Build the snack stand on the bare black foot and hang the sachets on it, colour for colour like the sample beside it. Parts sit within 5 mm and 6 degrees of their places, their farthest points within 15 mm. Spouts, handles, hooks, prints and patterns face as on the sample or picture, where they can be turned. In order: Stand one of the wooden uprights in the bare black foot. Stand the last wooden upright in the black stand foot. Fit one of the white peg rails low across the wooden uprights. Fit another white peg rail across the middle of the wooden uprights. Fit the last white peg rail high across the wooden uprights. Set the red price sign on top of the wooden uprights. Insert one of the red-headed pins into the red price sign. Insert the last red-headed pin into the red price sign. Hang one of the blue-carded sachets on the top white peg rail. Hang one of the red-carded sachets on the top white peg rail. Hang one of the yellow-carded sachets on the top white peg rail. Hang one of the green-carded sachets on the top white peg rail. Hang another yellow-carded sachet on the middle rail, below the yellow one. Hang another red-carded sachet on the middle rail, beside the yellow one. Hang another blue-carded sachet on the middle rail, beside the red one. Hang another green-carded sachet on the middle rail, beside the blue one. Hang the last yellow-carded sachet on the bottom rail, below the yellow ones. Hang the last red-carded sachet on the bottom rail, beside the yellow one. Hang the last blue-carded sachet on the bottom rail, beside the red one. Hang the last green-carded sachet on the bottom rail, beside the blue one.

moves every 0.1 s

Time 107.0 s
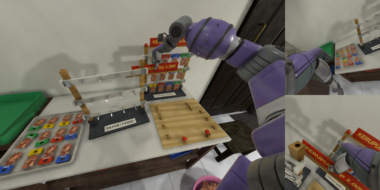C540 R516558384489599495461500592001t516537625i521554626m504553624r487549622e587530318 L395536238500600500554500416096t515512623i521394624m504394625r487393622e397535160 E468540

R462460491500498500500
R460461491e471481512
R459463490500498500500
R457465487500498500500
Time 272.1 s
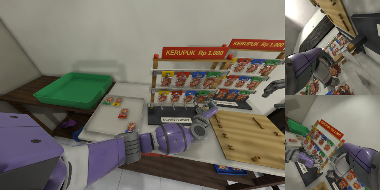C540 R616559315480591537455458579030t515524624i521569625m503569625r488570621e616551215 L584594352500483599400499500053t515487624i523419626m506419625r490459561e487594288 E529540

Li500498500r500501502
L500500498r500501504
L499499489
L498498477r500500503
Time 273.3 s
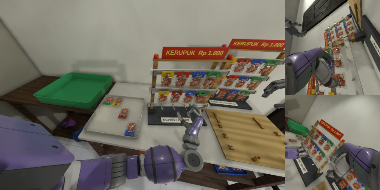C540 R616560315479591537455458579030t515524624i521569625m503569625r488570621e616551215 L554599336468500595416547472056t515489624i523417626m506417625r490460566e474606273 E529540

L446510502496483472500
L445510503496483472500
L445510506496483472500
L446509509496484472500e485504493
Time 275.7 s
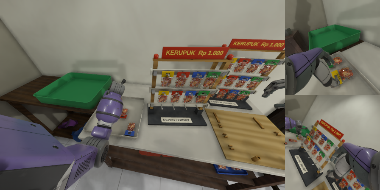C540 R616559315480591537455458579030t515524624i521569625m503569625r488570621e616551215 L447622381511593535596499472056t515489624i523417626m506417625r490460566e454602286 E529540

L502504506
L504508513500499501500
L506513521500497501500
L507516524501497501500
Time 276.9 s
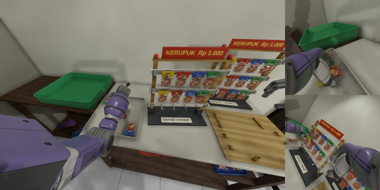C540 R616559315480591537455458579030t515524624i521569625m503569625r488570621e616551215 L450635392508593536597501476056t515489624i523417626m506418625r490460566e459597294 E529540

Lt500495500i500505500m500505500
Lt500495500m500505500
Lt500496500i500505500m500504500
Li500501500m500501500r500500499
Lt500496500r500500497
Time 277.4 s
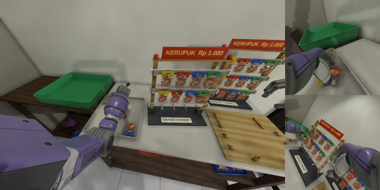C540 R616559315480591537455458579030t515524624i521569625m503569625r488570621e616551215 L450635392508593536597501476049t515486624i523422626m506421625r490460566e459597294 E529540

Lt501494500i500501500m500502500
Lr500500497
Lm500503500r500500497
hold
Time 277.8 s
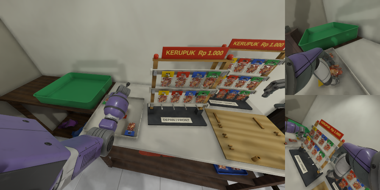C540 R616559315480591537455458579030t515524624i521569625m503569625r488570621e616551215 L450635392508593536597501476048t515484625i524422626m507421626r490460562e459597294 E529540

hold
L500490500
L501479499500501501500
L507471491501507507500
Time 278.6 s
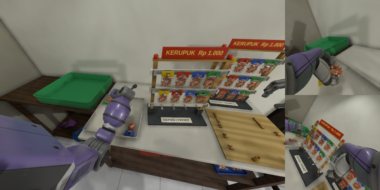C540 R616559315479591537455458579030t515524624i521569625m503569625r488570621e616551215 L458620382494592539584526452047t515484624i524423625m507422625r490459561e455604283 E529540

L526495469503524524500
L527498469503524524500
L529499470503524523500e473504478
L530499470503524523500
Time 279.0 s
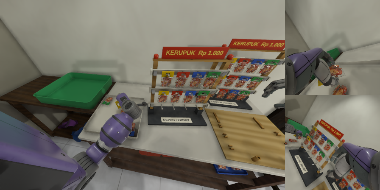C540 R616559315479591537455458579030t515524624i521569625m503569625r488570621e616551215 L469618369477585548548553430046t515484624i524423625m507422625r490459561e445608271 E529540

L531499470503524524500
L531498470503524524500
L531498470503524523500
L531499471503524523500e478494498
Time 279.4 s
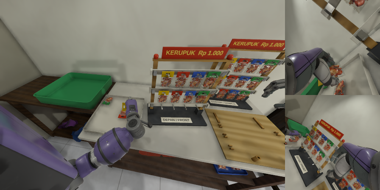C540 R616560315479591537455458579030t515524624i521569625m503569625r488570621e616551215 L482617357469572562499565424046t515484624i524423625m507423625r490459561e435607265 E529540

L532500471503524524500e480493502
L531501473503524523500e483493504
L531501474503524523500e486493506
L532501476503523523500e490493509
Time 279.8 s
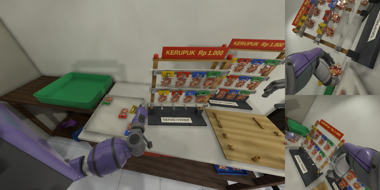C540 R616559315479591537455458579030t515524624i521569625m503569625r488570621e616551215 L496616345470558576451559436046t515484624i524423625m507423625r490459561e427604266 E529540

L534501477503524524500e494494512
L535502480503524523500e497494515
L536503483503524523500e501494520
L536505489503524523500t501495500i500501500e504492525
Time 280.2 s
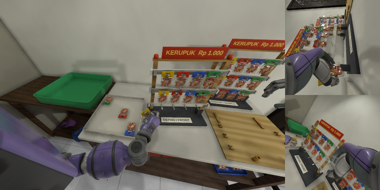C540 R616559315480591537455458579030t515524624i521569625m503569625r488570621e616551215 L512617337481545587415537462046t515484624i524423625m507423625r490459561e426602273 E529540

L535507495502523523500
L534509503502523523500
L530509509502521521500
L520506515501515514500
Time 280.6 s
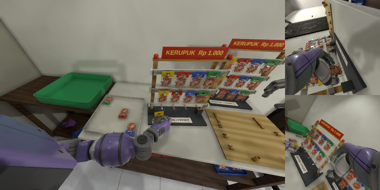C540 R616559315480591537455458579030t515524624i521569625m503569625r488570621e616551215 L527620337496538593400506494046t515484624i524423625m507423625r490459561e430598285 E529540

L510503517500508507500
L503501512
hold
hold
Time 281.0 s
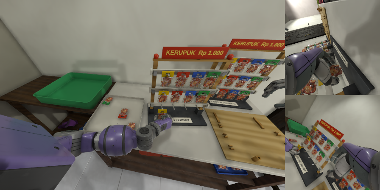C540 R616559315480591537455458579030t515524624i521569625m503569625r488570621e616551215 L530621342501538593400499501046t515483624i524423625m507423625r490459561e431595290 E529540

hold
L500500506
L499500512
L499500514
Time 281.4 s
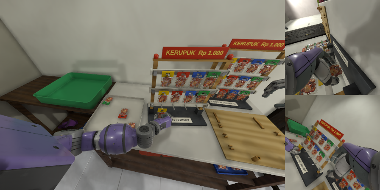C540 R616559315480591537455458579030t515524624i521569625m503569625r488570621e616551215 L529620344501538593400500501046t515483624i524423625m507423625r490459561e431594291 E529540

L500500513
L501500512
L500500511
L501501509
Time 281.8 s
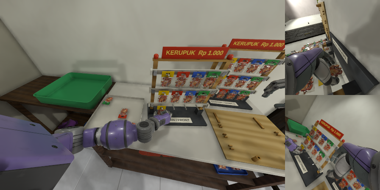C540 R616559315480591537455458579030t515524624i521569625m503569625r488570621e616551215 L529621349501538593400500501046t515483624i524423625m507423625r490459561e432593293 E529540

L501502508
L501502505
hold
Lt499496499
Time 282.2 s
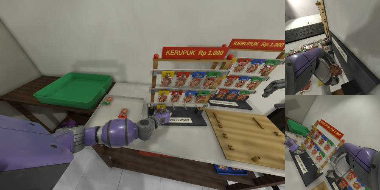C540 R616559315480591537455458579030t515524624i521569625m503569625r488570621e616551215 L530621352501538593400500501045t515483624i524423625m507423625r490459561e433593293 E529540

hold
hold
L500501499
Lt500497500m500502499
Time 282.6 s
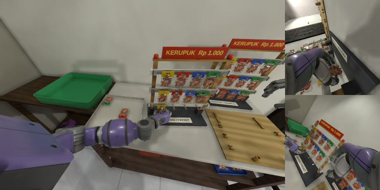C540 R616559315480591537455458579030t515524624i521569625m503569625r488570621e616551215 L530621351501538593400500501046t515484624i524423625m507423625r490459561e433593293 E529540

L500501500t500499500i500501500m500501500
Lt500501500i500499500m500499500
Lt500501500i500498500m500498500
Lt500502500i500497500m500498500
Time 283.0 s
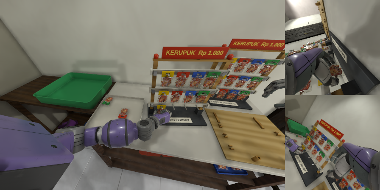C540 R616559315480591537455458579030t515524624i521569625m503569625r488570621e616551215 L530622351501538593400500501048t515485624i524422625m507421625r490459561e433593293 E529540

Lt500503500i500497500m500497500
Lt500503500i500497500m500497500
Lr500500501
Lt500502500i500498500r500501503
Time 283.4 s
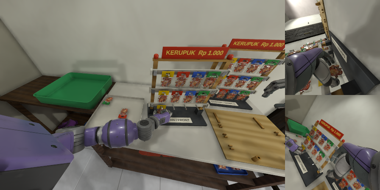C540 R616559315480591537455458579030t515524624i521569625m503569625r488570621e616551215 L530622351501538593400500501054t514488624i524419625m507418625r490459561e433593293 E529540

Lr500501504
L500500498
L500499489r500500502e497500498
L499498477500500499500e496503493
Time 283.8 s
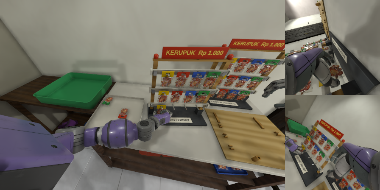C540 R616559315480591537455458579030t515524624i521569625m503569625r488570621e616551215 L530622350501538593400500501056t514489624i524418625m507418625r490460565e432593293 E529540

L496496465500497497500r500500501e494510483
L492495459499493493500e495516473
L486494470498485486500e498520466
L480495486498478480500e502520462
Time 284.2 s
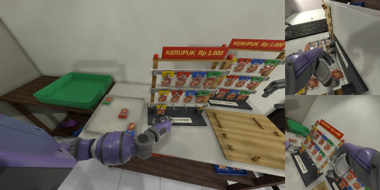C540 R616559315479591537455458579030t515524624i521569625m503569625r488570621e616551215 L526619335495540592401511489056t514489624i524418625m507418625r490460566e430599283 E529540

L477496498498474478500e506518463
L476497502498473477500e509516466
L477499505498474477500e512514471
L477500507498474476500e515512475
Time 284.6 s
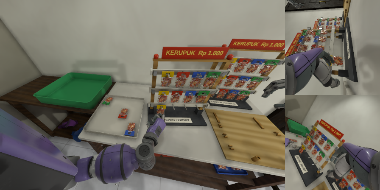C540 R616560315479591537455458579030t515524624i521569625m503569625r488570621e616551215 L515619335476548584421541454056t514489624i524418625m507418625r490460566e434606269 E529540

L476500509498474476500e517510479
L477499510498474477500
L476499510497474477500
L477500510497474478500
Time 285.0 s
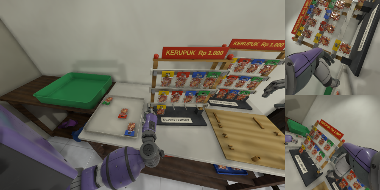C540 R616559315480591537455458579030t515524624i521569625m503569625r488570621e616551215 L504619338465561571463560429056t514489624i524418625m507418625r490460566e441610260 E529540

L477500511497474477500e522505493
L476499511498474477500e516501505
L475499511498474477500e511499514
L476500511497475477500e511499514
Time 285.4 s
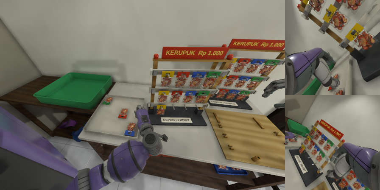C540 R616559315480591537455458579030t515524624i521569625m503569625r488570621e616551215 L494619342464576555513562423056t514489624i524418625m507418625r490460566e448611261 E529540

L475501511497474477500e515500508
L475500511497474477500
L474501511497475477500
L473501511497474477500
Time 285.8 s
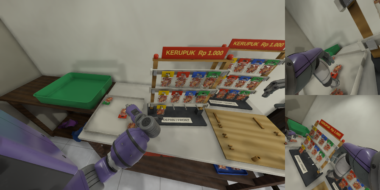C540 R616559315480591537455458579030t515524624i521569625m503569625r488570621e616551215 L483620346476589539561545435056t514489624i524418625m507418625r490460566e455611263 E529540

L474502510498474478500
L474502510498474477500
L474502510497475478500
L476502509497478480500e513496512
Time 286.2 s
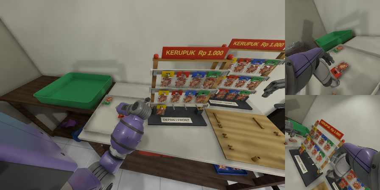C540 R616559315480591537455458579030t515524624i521569625m503569625r488570621e616551215 L473622350495595530592517464056t514489624i524418625m507418625r490460566e464610266 E529540

L482502507498483485500e508496511
L488501504499488490500
L494500502500494495500
L498500500500498499500
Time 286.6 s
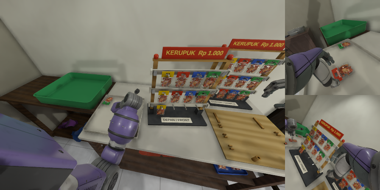C540 R616560315480591537455458579030t515524624i521569625m503569625r488570621e616551215 L467622352506596528598499482056t514489624i524418625m507418625r490460566e467609269 E529540

L500500500
L500500500500500500500
L500501501
L500504507500499500500
L499508514500497500500
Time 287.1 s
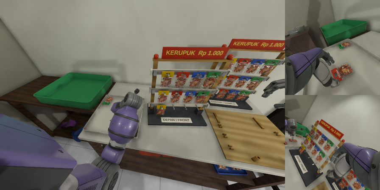C540 R616560315480591537455458579030t515524624i521569625m503569625r488570621e616551215 L467623353506596528598499482056t514489624i524418625m507418625r490460566e467608270 E529540

L499512521500495500500
L499516525500495500500
L500518521500496500500
L499519512501497500500
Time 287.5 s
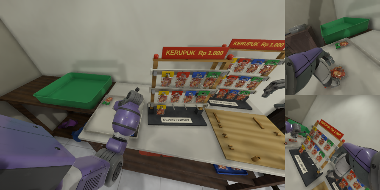C540 R616560315480591537455458579030t515524624i521569625m503569625r488570621e616551215 L467630362504596528599499489056t514489624i524418625m507418625r490460566e469606276 E529540

L499516505
L500511501
L501506500500500500500
hold
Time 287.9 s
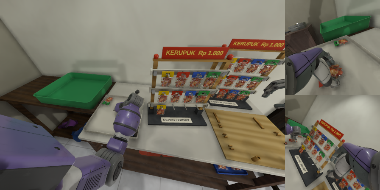C540 R616559315480591537455458579030t515524624i521569625m503569625r488570621e616551215 L467635363503596529600500491056t514489624i524418625m507418625r490460566e470606276 E529540

hold
Lt501497500i500503500m500503500
Lt501495500i500505500m500505500
Lt500495500
Lt500499500i500500501m499500500
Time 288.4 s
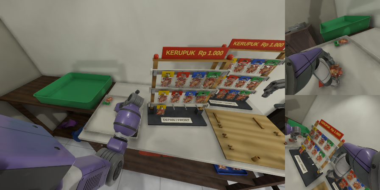C540 R616560315480591537455458579030t515524624i521569625m503569625r488570621e616551215 L467635363503596529600500491051t515486624i524421626m506420625r490460566e470606276 E529540

Lt500496500i500501500m499501500r500500499
Lr500500497
Lt500495500i500502500m500502500
Li500502500m500503500r500500497
Li500503500r500499498
Lr500499498
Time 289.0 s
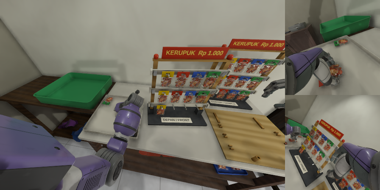C540 R616560315480591537455458579030t515524624i521569625m503569625r488570621e616551215 L467635363503596529600500491048t515485624i524422625m506421625r490459561e470606276 E529540

hold
L500499500
L500490500
L500479499500502502500
L499471490501508508500e490504496
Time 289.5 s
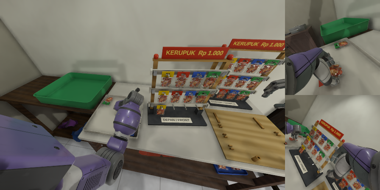C540 R616560315480591537455458579030t515524624i521569625m503569625r488570621e616551215 L467629363501596529599502488048t515485624i524422625m506421625r490459561e470606277 E529540

L499471479501515515500e480509485
L503478473501520521500e475511478
L509486473501523524500
L518492476501525525500
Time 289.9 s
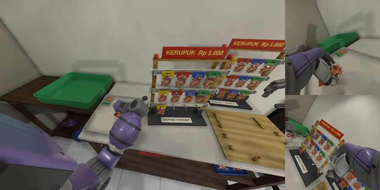C540 R616559315479591537455458579030t515524624i521569625m503569625r488570621e616551215 L468620352481592533585532459048t515485624i524422625m506421625r490459561e460609268 E529540

L525495479501525525500
L530497483502524524500
L534499485502525524500
L537500485501525524500e486499499
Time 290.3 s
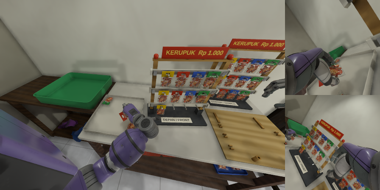C540 R616559315480591537455458579030t515524624i521569625m503569625r488570621e616551215 L481618345463581546548558435048t515485624i524422625m506422625r490459561e453611263 E529540

L538500485501525525500t500495500i499503500m500503500
L537500485502525524500
L537500485501525524500
L537501486501524524500
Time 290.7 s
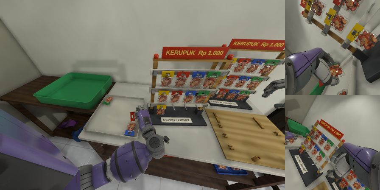C540 R616559315480591537455458579030t515524624i521569625m503569625r488570621e616551215 L497617340456565562499568427047t515484625i523423626m506422626r490459561e448610263 E529540

L538502488502525525500
L538503489502525524500e493496512
L538503489501525524500e493495515
L538503490501525524500
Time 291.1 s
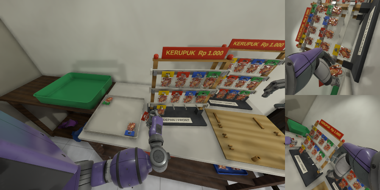C540 R616560315480591537455458579030t515524624i521569625m503569625r488570621e616551215 L514618335461548578449560438046t515484625i523423626m506422626r490459561e446609267 E529540

L537504492501525525500
L537504494501525524500
L538503497501526524500
L537503500501525524500
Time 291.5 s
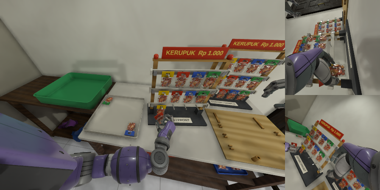C540 R616560315480591537455458579030t515524624i521569625m503569625r488570621e616551215 L530619334477535591413535465046t515484625i523423626m506422626r490459561e445607274 E529540

L537504504501525524500e504487532
L537505508500524523500
L532504513500522521500
L523502517500516515500
